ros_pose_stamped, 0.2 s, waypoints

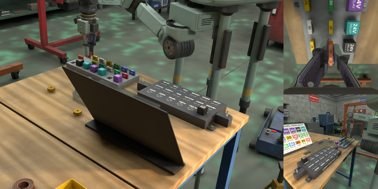R 591 -175 941, 1 0 -100, 93 37 1, 8. Base. Camera 1104 1175 1487, -45 -76 -47, -87 49 5
pose: {position: {x: 0.5913, y: -0.1747, z: 0.9409}, orientation: {x: 0.562, y: 0.827, z: 0.002, w: 0.002}}
gripper: {position: 0.0078}
base: {forward: 0.0000, left: 0.0000, turn_left: 0.000}

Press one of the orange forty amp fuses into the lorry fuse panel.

pose: {position: {x: 0.5784, y: -0.1414, z: 0.9687}, orientation: {x: 0.561, y: 0.828, z: 0.002, w: 0.000}}
gripper: {position: 0.0000}
base: {forward: 0.0000, left: -0.0001, turn_left: 0.000}
